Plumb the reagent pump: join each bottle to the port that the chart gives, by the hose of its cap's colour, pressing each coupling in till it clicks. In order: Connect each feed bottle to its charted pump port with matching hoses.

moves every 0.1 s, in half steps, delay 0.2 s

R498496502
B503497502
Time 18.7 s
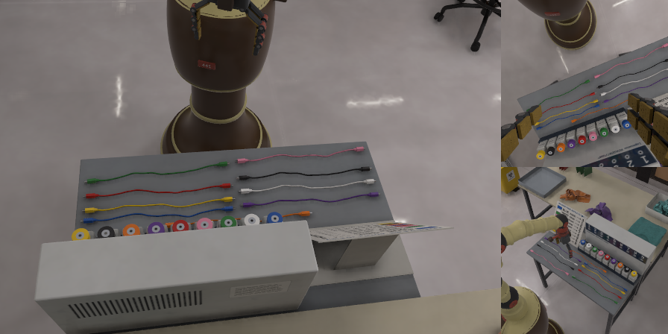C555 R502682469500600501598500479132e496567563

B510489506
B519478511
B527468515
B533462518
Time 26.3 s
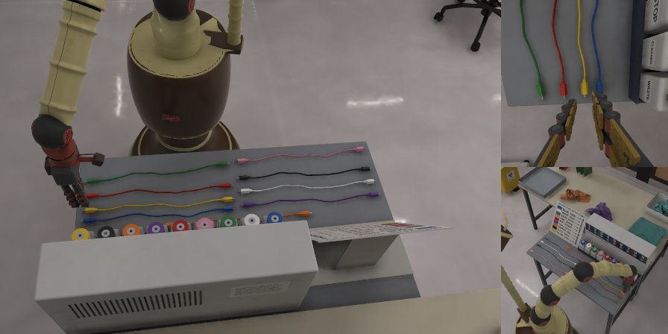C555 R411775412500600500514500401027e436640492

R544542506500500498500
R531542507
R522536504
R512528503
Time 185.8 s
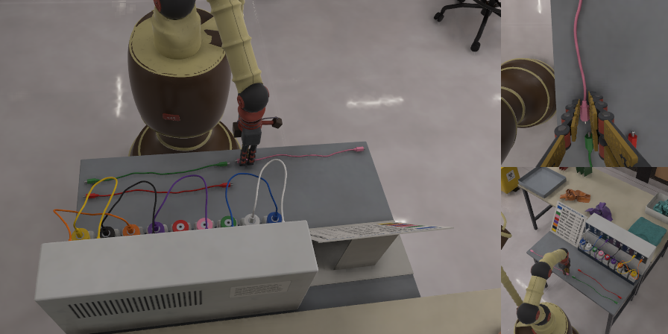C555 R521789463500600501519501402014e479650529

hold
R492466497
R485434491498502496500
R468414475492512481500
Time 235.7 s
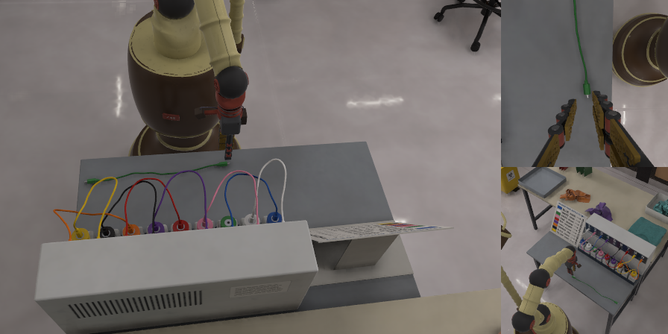C555 R506772457500600500485500599027e470647538

R484524502500494500500
R472552501500490502500
R474564502502490502500
R482558502500492500500
R488546503
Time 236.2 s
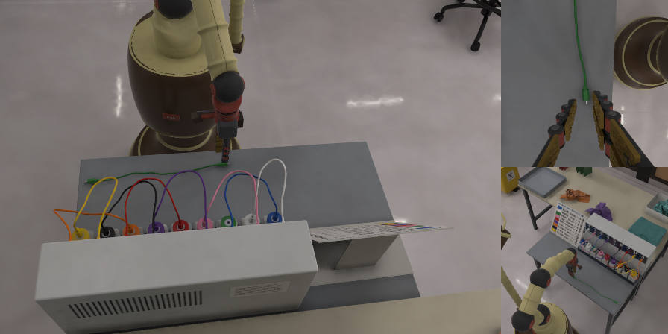C555 R502781457499600501480499598027e470649535

R494530503
R498512502
hold
hold
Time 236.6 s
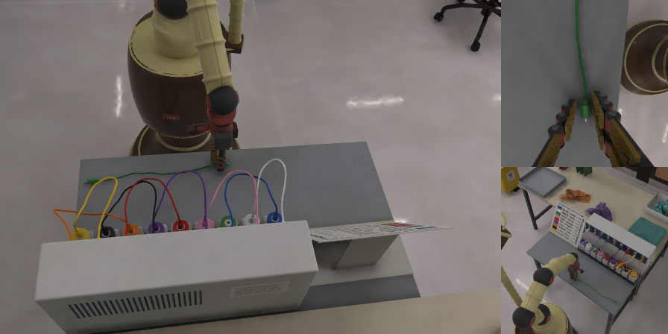C555 R501789457500600501478499598027e471652532

R500498502500500500473
hold
hold
R498496502
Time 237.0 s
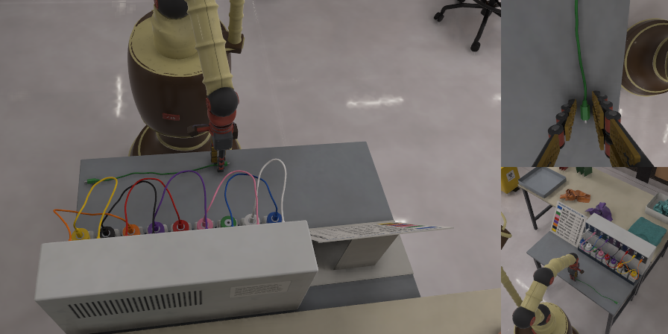C555 R501789457499600501478499598027e471652532

hold
hold
hold
hold
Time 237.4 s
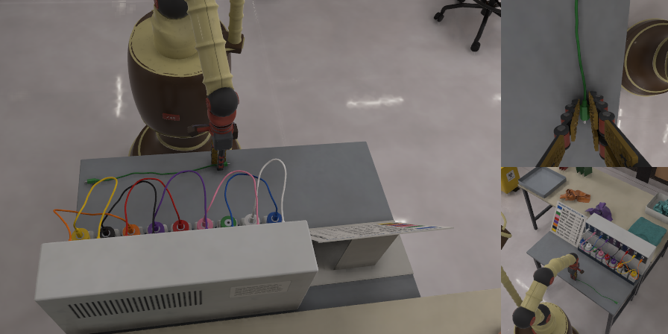C555 R501789457499600501478499598015e471652532

hold
hold
hold
hold
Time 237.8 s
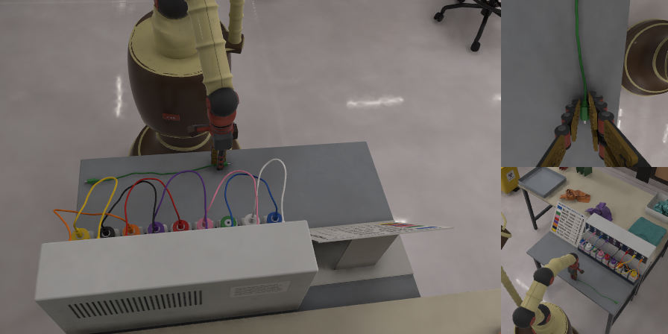C555 R501789457499600501478499598014e471652532

hold
hold
R498494502
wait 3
R500466500
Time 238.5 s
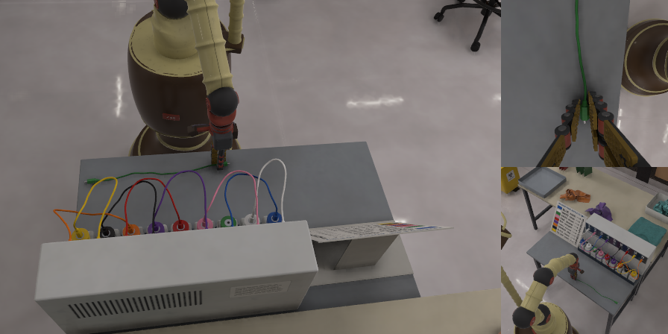C555 R500789457499600501479499598014e471652532

R500436496498498504500
R505416486484488517500
R508418477471476529500
R513428469463470535500
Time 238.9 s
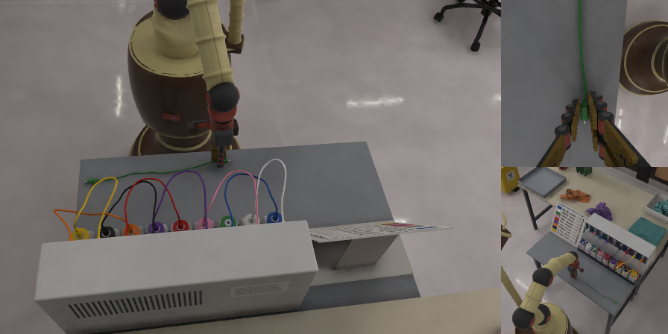C555 R501778456495600496475503597014e470648537

R514438463460470536500
R512450461460470536500
R512456459458468536500
R512462459458468536500
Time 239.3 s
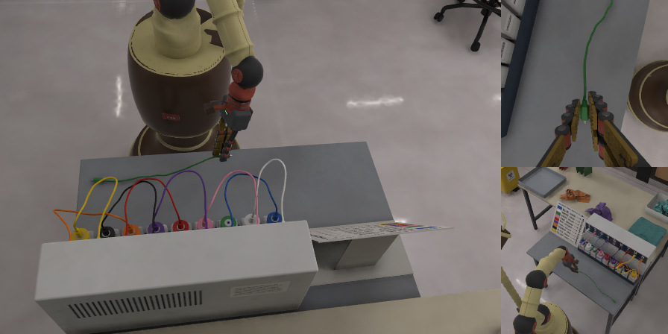C555 R503765448473590466451518585014e471646544

R514464457458468536500
R514468455458468536500
R512472455458468536500
R511474453458468536500
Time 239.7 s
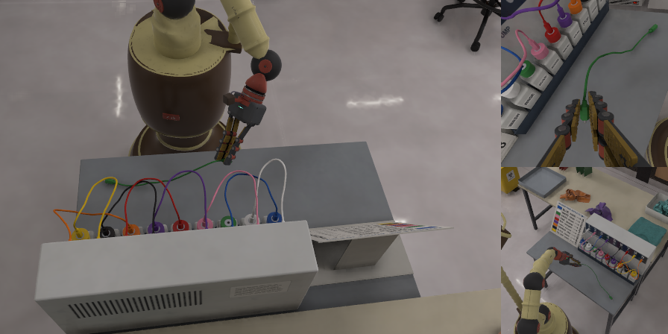C555 R506759440464570439430523568014e473652547

R511476451458468536500
R511480449458468536500
R511480445458468536500
R510482439458468536500
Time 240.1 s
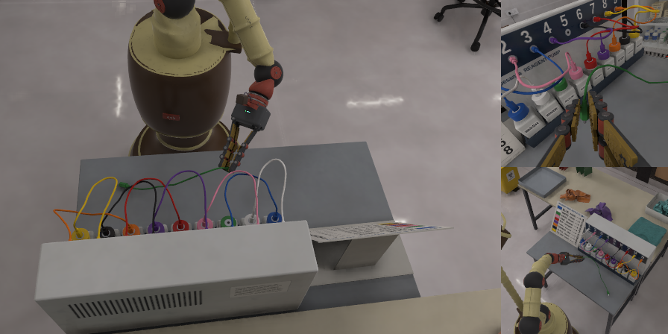C555 R508754429466539414412518543014e479656542

R507486430461468534500
R504490414469474527500
R499494401480482518500
R495496407489490509500
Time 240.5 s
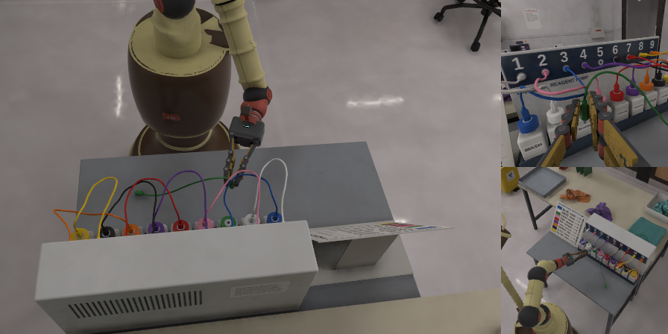C555 R510751414481506402402502519014e484664529

R493498427
R494498459
hold
hold
